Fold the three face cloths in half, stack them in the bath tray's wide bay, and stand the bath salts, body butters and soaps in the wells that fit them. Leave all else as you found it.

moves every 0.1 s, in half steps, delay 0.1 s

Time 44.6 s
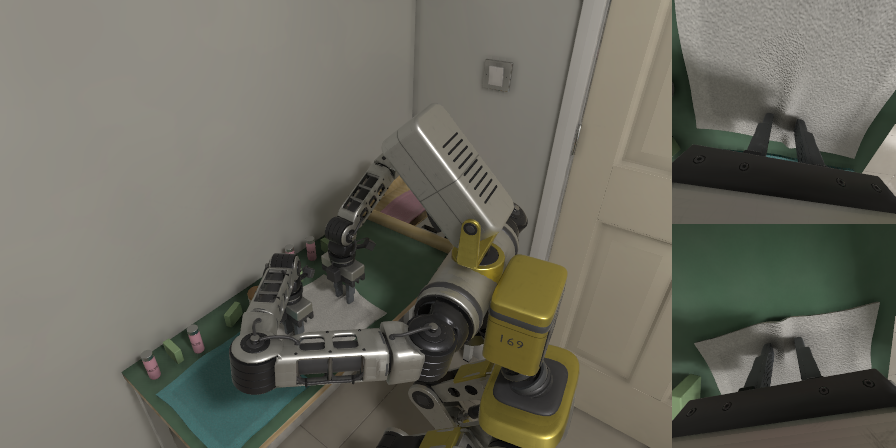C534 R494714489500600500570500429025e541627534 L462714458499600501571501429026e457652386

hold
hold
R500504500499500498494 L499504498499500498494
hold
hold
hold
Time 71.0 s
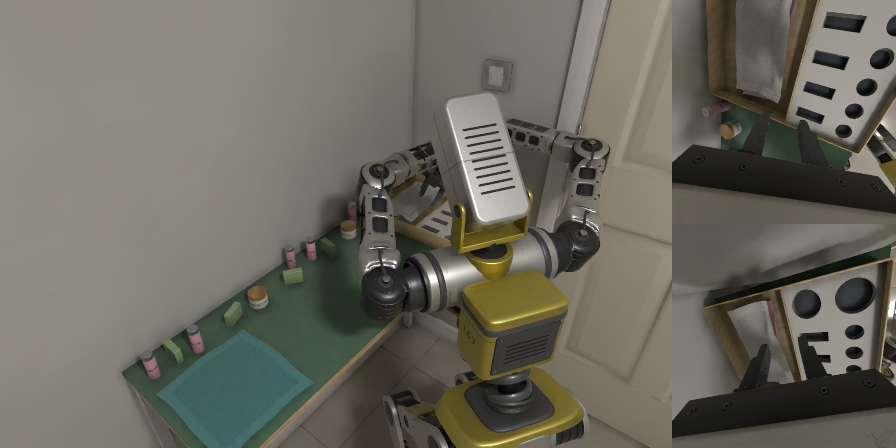C534 R590685593472593525568538437039e655638526 L559684560472593526569538438039e517635503

hold
R495500495499502498500 L492500498498504499500
R489500487497506497503 L485500494497506497503
R481500478495510496500 L474500490495510496500
R477500473493512496504 L466500488493512496505
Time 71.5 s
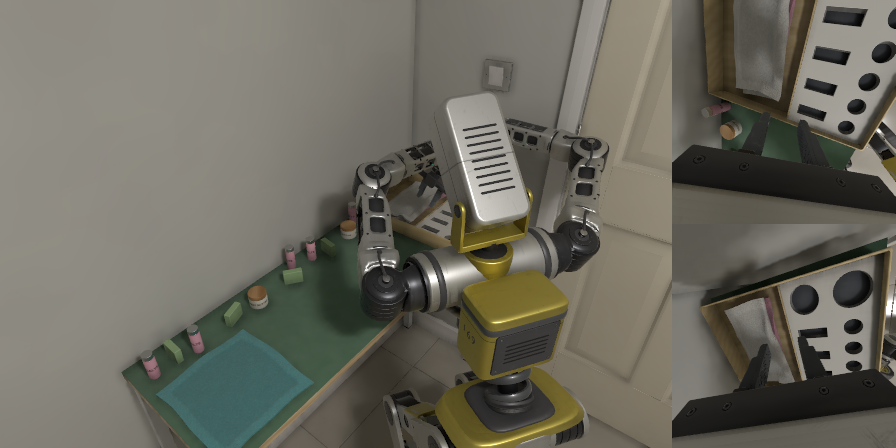C534 R588685591474593524566536434042e654638527 L557684559474593525567536435039e514635503

R467500462490516493500 L454500485490516493500e438492491
R460500451486522492500e468472503 L443502480486522492507
R452498441484526491500 L430500476484526491500
R447498437482528489504 L424502474482528489503
R444500432480528488500 L421500471482528489500
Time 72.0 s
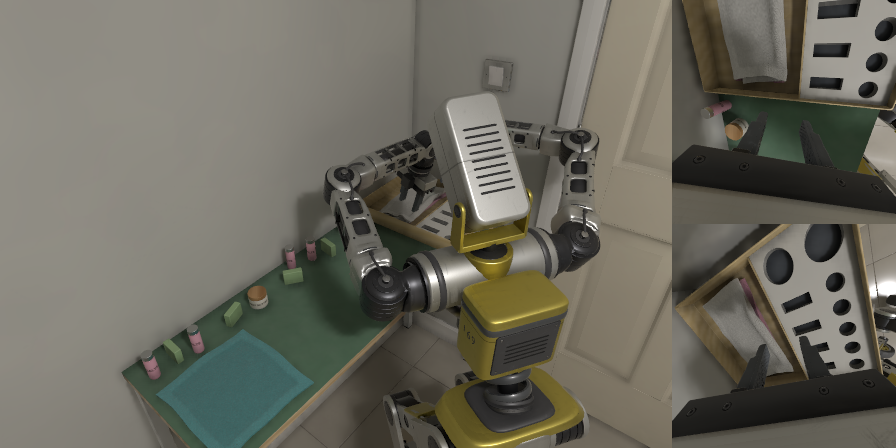C534 R577685577486598515552520417047e644631528 L540684553487598517553521418047e491636499

R446500433482528489500 L421500471482528491500
R451500438484526491500 L429500473484528491500
R455500446486524492503 L436500476486524492500
R463498456488520492500 L449500481488518492500
R472498467491514495500 L460500487489514495503e474502482
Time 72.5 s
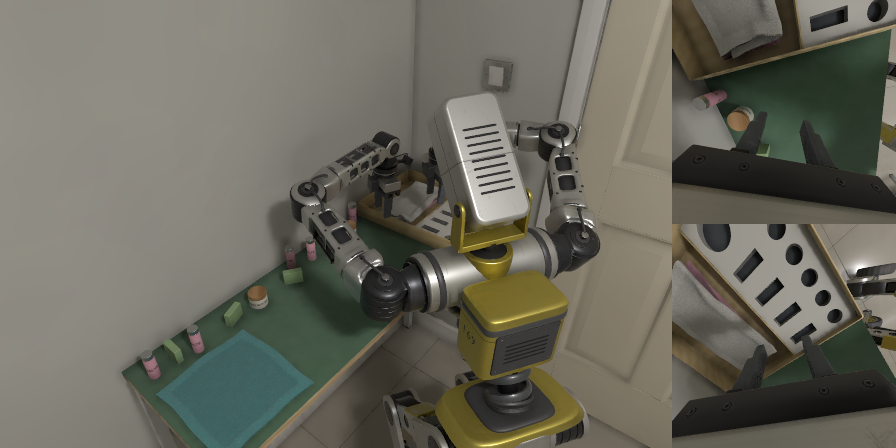C534 R565685562497600504534505406050e633627529 L523684547497600506534506406047e476639493

R479500478492510498500 L472500490492510498500
R486500484494508498500 L481498493496508499500
R493500490 L489500495
hold
R500500500500500500500
